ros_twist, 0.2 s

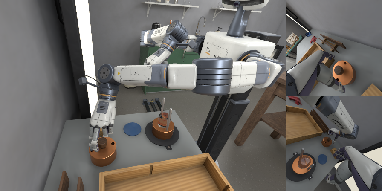R 456 79 247, 0 1 -100, 92 40 1, 71, tips 15 4 124, 21 89 125, 4 90 126, -12 90 122, -28 92 108. L 699 233 113, 0 -1 -100, -36 -93 1, 96, tips 15 12 123, 24 -106 124, 6 -106 125, -10 -40 66, -22 -39 59. Camera 655 618 529, -22 -81 -54, -97 22 7

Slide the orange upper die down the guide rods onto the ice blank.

right_twist: {linear: {x: 0.092, y: -0.209, z: 0.054}, angular: {x: -0.02, y: 0.01, z: -0.54}}
right_gripper: {position: 0.071}
right_thumb: {thumb_x: 0.000, thumb_y: 0.000, thumb_z: 0.000}
right_index: {index_x: 0.000, index_y: 0.000, index_z: 0.000}
right_middle: {middle_x: 0.000, middle_y: 0.000, middle_z: 0.000}
right_ring: {ring_x: 0.000, ring_y: 0.000, ring_z: 0.000}
right_little: {little_x: 0.000, little_y: 0.000, little_z: 0.000}
left_twist: {linear: {x: 0.005, y: -0.002, z: -0.005}, angular: {x: 0.00, y: 0.00, z: 0.00}}
left_gripper: {position: 0.096}
left_thumb: {thumb_x: 0.000, thumb_y: 0.000, thumb_z: 0.000}
left_index: {index_x: 0.000, index_y: 0.000, index_z: 0.000}
left_middle: {middle_x: 0.000, middle_y: 0.000, middle_z: 0.000}
left_ring: {ring_x: 0.000, ring_y: 0.000, ring_z: 0.000}
left_little: {little_x: 0.000, little_y: 0.000, little_z: 0.000}
